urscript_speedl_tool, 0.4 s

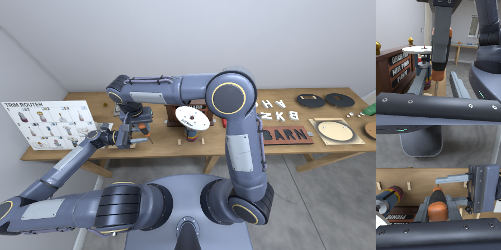R -197 481 300, 0 100 0, -99 0 -12, 29. L -204 529 297, 99 1 12, 12 0 -99, 46. Base. Head -3 56. Camera 728, 0 83 55, 100 0 0

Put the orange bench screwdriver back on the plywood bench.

speedl(in_tool([0.000, 0.000, 0.000, 0.00, 0.00, 0.00]), a=5) # right
rq_move(255) # right
speedl(in_tool([-0.002, 0.000, 0.018, -0.01, 0.00, 0.00]), a=5) # left
rq_move(148) # left
set_base([0.000, 0.000, 0.000])
set_head([0.00, 0.00])
